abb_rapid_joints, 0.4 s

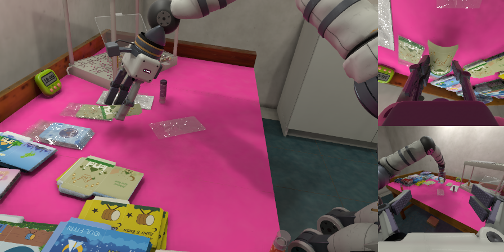R joints 160 95 61 141 -19 -32 118, 312 -113 291, 24 97 -7, 97 -24 3, 120. L joints 149 -5 -50 88 45 -36 -155, 484 507 74, 15 40 -91, -98 18 -9, 50. Torso joints 347. Camera -70 759 413, 64 -55 -53, -60 -79 11
T_ROB_R: MoveAbsJ [159.6,95.3,61.3,141.4,-18.8,-31.9,117.7], vmax, fine, tool0;
T_ROB_R: g_MoveTo 120.0;
T_ROB_L: MoveAbsJ [148.7,-5.0,-49.6,87.7,44.5,-35.8,-155.0], vmax, fine, tool0;
T_ROB_L: g_MoveTo 49.8;
Set_torso [347.1];

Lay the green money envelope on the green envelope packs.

T_ROB_R: MoveAbsJ [159.5,95.2,61.1,141.3,-18.7,-31.9,117.4], vmax, fine, tool0;
T_ROB_L: MoveAbsJ [150.6,4.1,-40.9,79.3,37.3,-30.4,-166.2], vmax, fine, tool0;
